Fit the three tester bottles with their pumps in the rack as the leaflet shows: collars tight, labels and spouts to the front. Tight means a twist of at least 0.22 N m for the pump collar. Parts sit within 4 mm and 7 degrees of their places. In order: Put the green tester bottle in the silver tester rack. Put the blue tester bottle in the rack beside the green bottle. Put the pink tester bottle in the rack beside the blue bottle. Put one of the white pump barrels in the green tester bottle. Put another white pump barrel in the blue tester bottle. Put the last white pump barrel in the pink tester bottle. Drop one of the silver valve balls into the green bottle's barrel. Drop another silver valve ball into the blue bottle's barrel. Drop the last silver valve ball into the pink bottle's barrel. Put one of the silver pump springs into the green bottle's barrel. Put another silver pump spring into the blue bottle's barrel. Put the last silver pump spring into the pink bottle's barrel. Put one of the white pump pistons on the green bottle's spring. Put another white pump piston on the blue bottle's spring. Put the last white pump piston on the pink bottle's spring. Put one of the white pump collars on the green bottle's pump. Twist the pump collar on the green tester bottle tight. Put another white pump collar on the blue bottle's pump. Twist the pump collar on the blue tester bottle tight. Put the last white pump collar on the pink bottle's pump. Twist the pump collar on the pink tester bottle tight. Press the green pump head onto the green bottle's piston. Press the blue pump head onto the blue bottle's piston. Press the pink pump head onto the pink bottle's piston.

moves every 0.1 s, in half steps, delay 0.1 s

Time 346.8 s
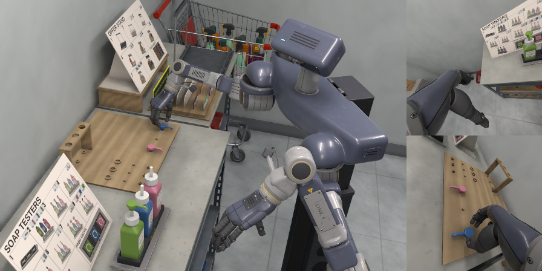C535 R477804715500600500427500431032t515523624i524571625m507570625r490540566l478539560e556748693 L538720473500600500595500530096t515512623i521394624m504394625r487393622l472396602e603729454

Rt500504500i500496500m500495500
Rt500504500m500495500
Rt500499500i500496501m500500499
R502500499i500496500m500500499
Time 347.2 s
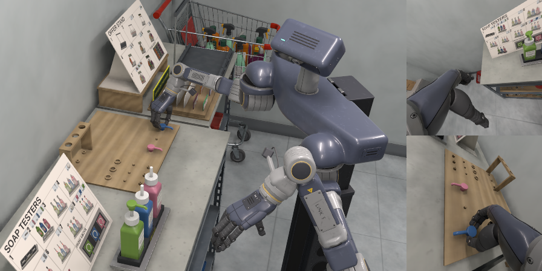C535 R477807716500600500427500431025t515526625i524566625m507565626r490540566l478539560e555749693 L538720473500600500595500530096t515512623i521394624m504394625r487393622l472396602e603729454

Ri500498500
Rt501509498i499498499m500495499r500500499l501500499
Rt501515497i499496499m499493498r500500497l501500497
Rt501513498
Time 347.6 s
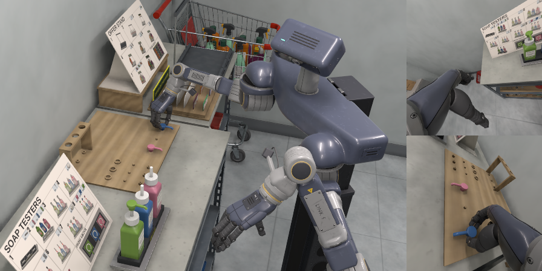C535 R477807716500600500427500432024t515525624i524564625m507565625r490540566l479539560e555749693 L538720473500600500595500530096t515512623i521394624m504394625r487393622l472396602e603729454

Rt501513497i499495498r500500497l501500497
Rt501514497i499493498m500493498r500500497l501501497
Rt501514496m500492497
Rt501515496r500500497l500500498
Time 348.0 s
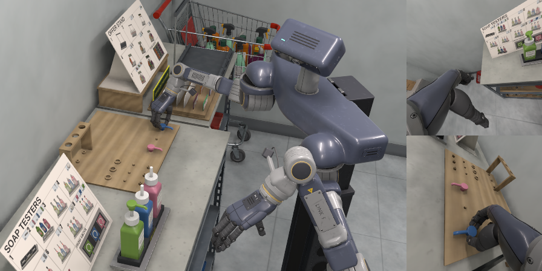C535 R477807716500600500427500432022t515527624i524565625m506564625r490540562l479539556e555749693 L538720473500600500595500530096t515512623i521394624m504394625r487393622l472396602e603729454

Rl500500498
R502494499i499493498r500501497l500500498
R501474498t501516496m500492497l500501498e508488506
R499450490i499492498r500501498e514480511
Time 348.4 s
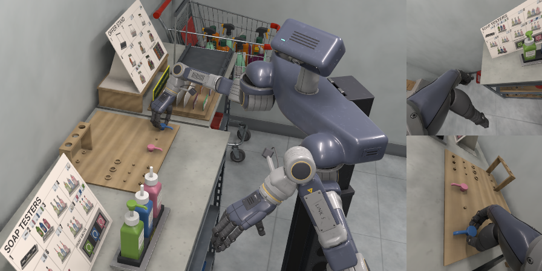C535 R477806716500600500427500432022t515527624i524565625m506564625r490541558l479540553e555749693 L538720473500600500595500530096t515512623i521394624m504394625r487393622l472396602e603729454

R492438465t501517495l500501499e519486507
R483438436m500491497r499501499l500501499e520496503
R474440412e515498502
R472442398t501517495m500491496r500501499e508500500
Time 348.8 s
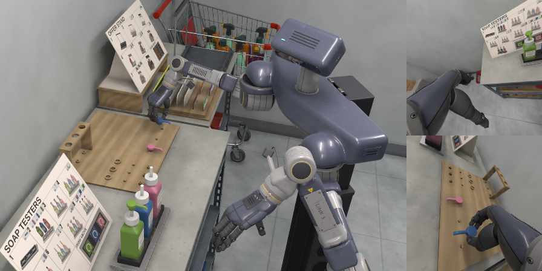C535 R474793705500600500427500432022t515528624i524565625m506564625r490542557l478541551e559746694 L538720473500600500595500530096t515512623i521394624m504394625r487393622l472396602e603730454

R472444391t501518495i498491497r500501499l500501500
R474448391t501519494m499489496e490496503
R476450390m499490496e485492505
R479450387e476490503
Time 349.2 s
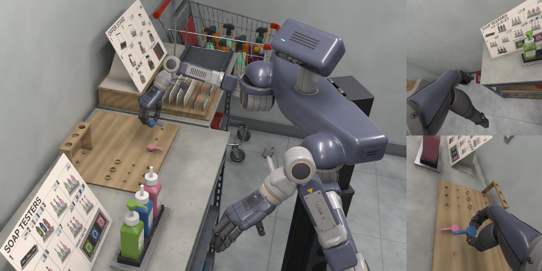C535 R467781681500600501427501431021t515528624i523564625m506564625r490543556l478542551e559745695 L538720473500600500595500530096t515512623i521394624m504394625r487393622l472396602e603730454

R481452387e468488503
R483456386e459484504
R487456385e452482502
R491456384e446478499
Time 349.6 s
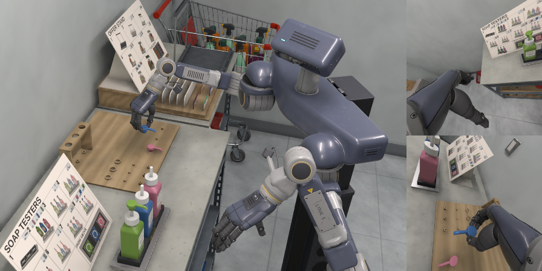C535 R463771656500600501427501431021t515528624i523564625m506564625r490543556l478542551e552742696 L538720473500600500595500530096t515512623i521394624m504394625r487393622l472396602e603730454

R495456383e439474497
R497458384e431472491
R499460384e425470487
R503460382e418466478
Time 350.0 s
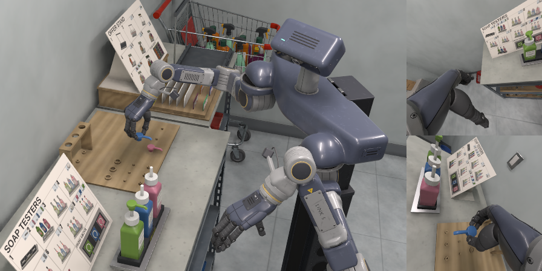C535 R461762630500600501427501431021t515528624i523564625m506564625r490543556l478542551e538736695 L538720473500600500595500530096t515512623i521394624m504394625r487393622l472396602e603729454

R507460383e416466471
R511462382e413464461
R515466381e412462451
R517466382e413458438
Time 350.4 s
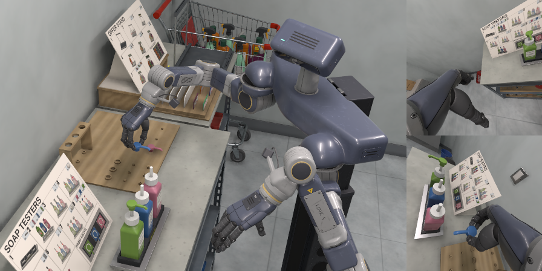C535 R463753603500600500427501431021t515528624i523564625m506564625r490543556l478542551e519728688 L538720473500600500595500530096t515512623i521394624m504394625r487393622l472396602e603730454

R521468381t500519494e416458429
R524472384e424460418
R525478393e434468419
R522486404e447470420
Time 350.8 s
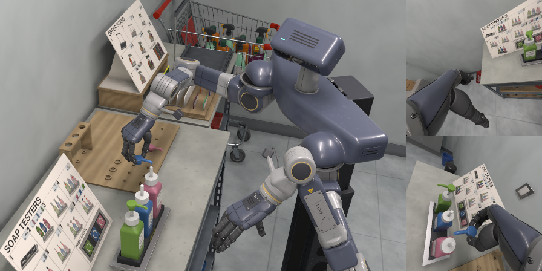C535 R467747577500600500427501431021t514528624i523564625m506564625r490543556l478542551e500718672 L538720473500600500595500530096t515512623i521394624m504394625r487393622l472396602e603729454

R519496422
R516502441
R511516467
R505522490
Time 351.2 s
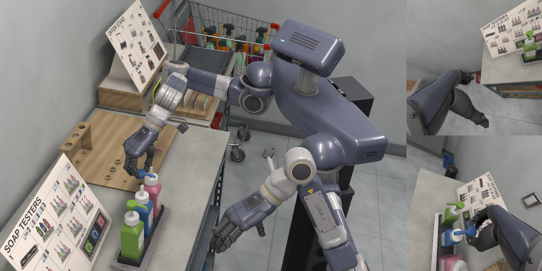C535 R471747560500600501427501432021t514528624i523564625m506564625r490543556l478542551e491714656 L538720473500600500595500530096t515512623i521394624m504394625r487393622l472396602e603729454

R502516501
R501504504498500501500
hold
hold
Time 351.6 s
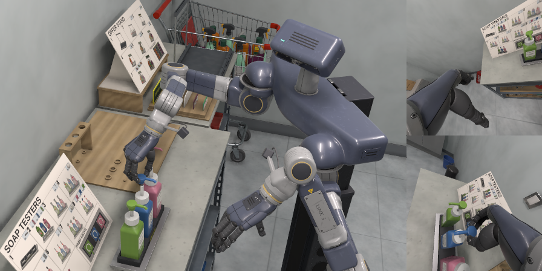C535 R471750560500600500427500432021t514528624i523564625m506564625r490543556l478542551e490716655 L538720473500600500595500530096t515512623i521394624m504394625r487393622l472396602e603730454

hold
hold
R501500504
hold
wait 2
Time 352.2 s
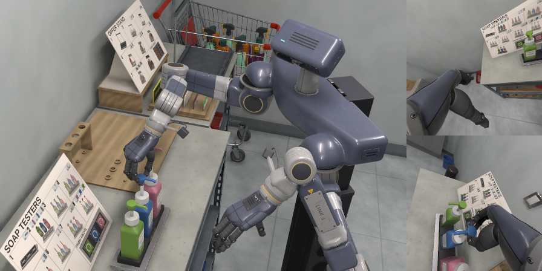C535 R471750560500600500427500432021t514528624i523564625m506564625r490543556l478542551e491716655 L538720473500600500595500530096t515512623i521394624m504394625r487393622l472396602e603730454

Rt500519494m500489495
hold
hold
R506504505498498499500
R507510504497496497500
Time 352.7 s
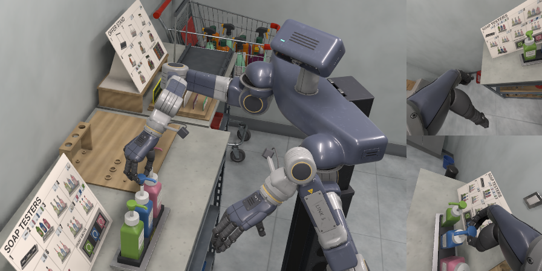C535 R471750560500600500427500431021t514528624i523564625m506564625r490543556l478542551e491716655 L538720473500600500595500530096t515512623i521394624m504394625r487393622l472396602e603730454

R506512505
R503512503
R502510501498500501500
R502508501
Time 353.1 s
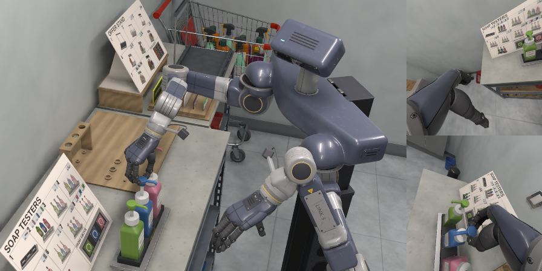C535 R472753560502600498428500430021t514528624i523564625m506564625r490543556l478542551e491719657 L538720473500600500595500530096t515512623i521394624m504394625r487393622l472396602e603730454

hold
hold
hold
R501506502t502525491i499489496m500486494
R501512502t502527490i499488496
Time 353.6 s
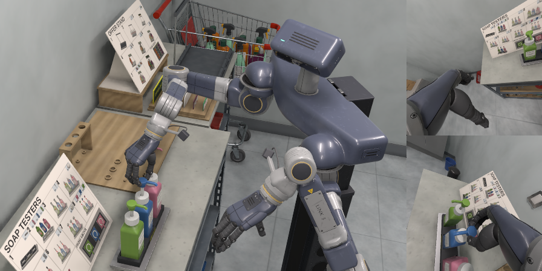C535 R472753560501600498428499430021t514528624i523564625m506564625r490543556l478542551e491720657 L538720473500600500595500530096t515512623i521394624m504394625r487393622l472396602e603730454

R503514503m500485493
R503514503m499485493
R501514504
hold
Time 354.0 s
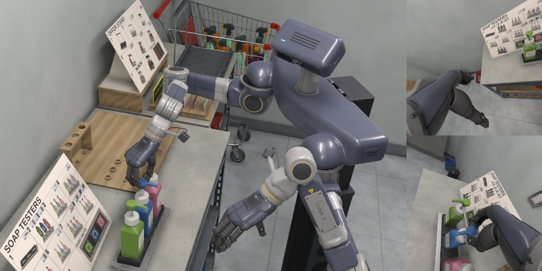C535 R472755560501600497428499430021t514528624i524563625m506563625r490543556l478542551e492721657 L538720473500600500595500530096t515512623i521394624m504394625r487393622l472396602e603730454

hold
hold
hold
R503510503e501496502
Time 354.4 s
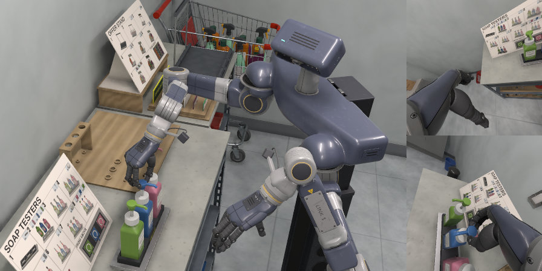C535 R471756560501600497428499430021t514528624i524563625m506563625r490543556l478542551e492721657 L538720473500600500595500530096t515512623i521394624m504394625r487393622l472396602e603730454

Rt503527490
hold
hold
R502502501t502514496i499494498m500492497
R503500503t499500500i500499500m500499500
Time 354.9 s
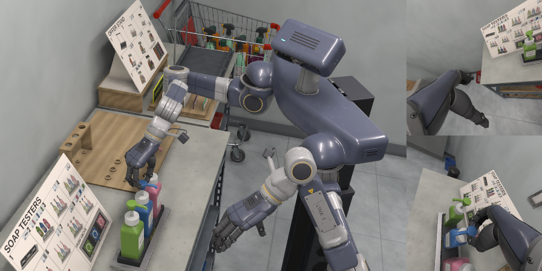C535 R472756560501600497428499430020t514528624i524564625m506563625r490543556l478542551e492720658 L538720473500600500595500530096t515512623i521394624m504394625r487393622l472396602e603730454

Rt500499500i500502500m500501500
Rt500498500i500503500m500503500
R502500501t500497500i500504500m500504500
Rt500493500i500508500m500508500r500499502l500499501
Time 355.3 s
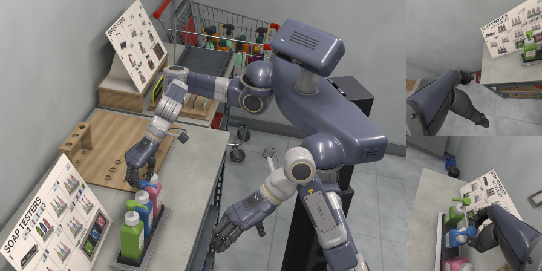C535 R472756560501600498428499430025t514525624i525566625m506565625r490543556l478542551e492720658 L538720473500600500595500530096t515512623i521394624m504394625r487393622l472396602e603730454

Rt501493500i500508500m500509500r500497503l501498505
Ri499506500r500498506l500499503
Rr500499504l501498505
Rl501499504
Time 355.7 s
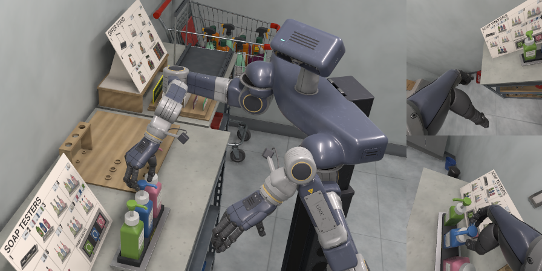C535 R472756560502600498428500430041t515518624i524574625m506575625r490540560l478540554e492720657 L538720473500600500595500530096t515512623i521394624m504394625r487393622l472396602e603729454

R501494504r500500502
R501474504r500500502l500500502
R502456508r500500502
R502460529r500500502l500500501
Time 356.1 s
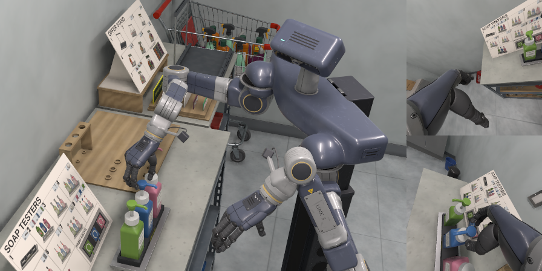C535 R472753560501600498428499430043t515518624i524575625m506576625r490540563l479539558e492719657 L538720473500600500595500530096t515512623i521394624m504394625r487393622l472396602e603729454

R500476556r500500502
R499498590e545512574
R499514615e568524597
R498524626500500500500
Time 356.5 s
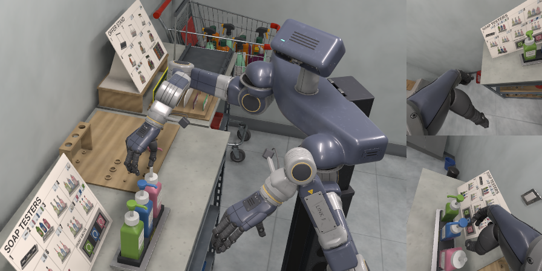C535 R471748571501600498428499430043t515518624i524575625m506576625r490540566l478539559e497719667 L538720473500600501595500530096t515512623i521394624m504394625r487393622l472396602e603729454

R499530625
R498534621502500499500e599544575
R498538620e602538562
R498540620502502501500e603540547
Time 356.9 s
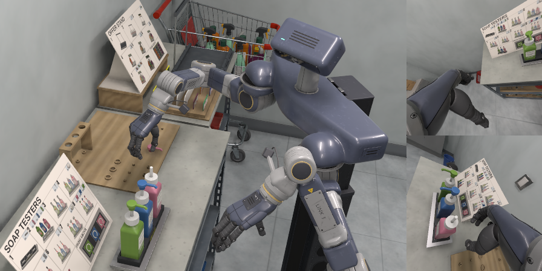C535 R471755599501600498428499430043t515518624i524575625m506576625r490540566l478539559e518728687 L538720473500600500595500530096t515512623i521394624m504394625r487393622l472396602e603730454

R498542620e604540534
R500544619e596536520
R499546617502500499500e587532512
R497546618e574530503
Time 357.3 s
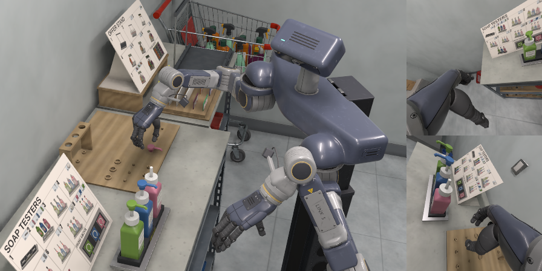C535 R470764626500600498428499431043t515518624i524575625m506576625r490540566l478539559e542738696 L538720473500600500595500530096t515512623i521394624m504394625r487393622l472396602e603729454

R497548616502502501500e564526498
R498552613e553522495
R500554613e539520493
R500558606e527520492
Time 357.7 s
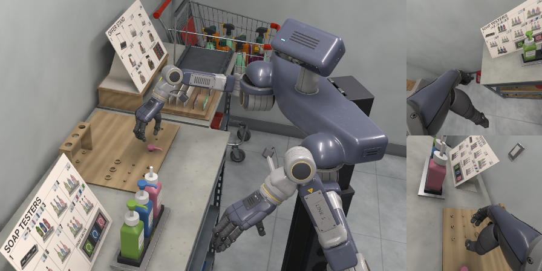C535 R469776651500600499427499432043t515518624i524575625m506576625r490540566l478539559e557744695 L538720473500600500595500530096t515512623i521394624m504394625r487393622l472396602e603729454

R500558598e516518491
R500556577e508516491
R500550556502500501500
R501542531
